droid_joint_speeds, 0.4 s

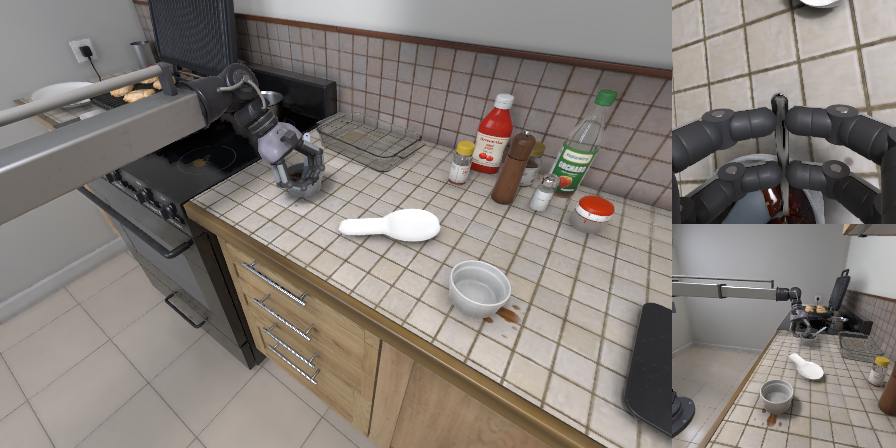R joints -11 285 297 -32 -77 -161, 1169 93 56, 31 -46 -83, -94 -1 -35, 4, tips 18 -11 130, 18 9 131, -18 8 130, -18 -9 131. Torso joints 845. Camera 762 -383 476, 54 53 -66, 69 -72 -2

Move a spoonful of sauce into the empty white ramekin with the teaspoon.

[0.11, -0.074, -0.074, 0.40, 0.71, -0.01, 1.00, 0.000, 0.000, 0.000, 0.000, 0.000, 0.000, 0.000, 0.000, 0.000, 0.000, 0.000, 0.000, 0.000]
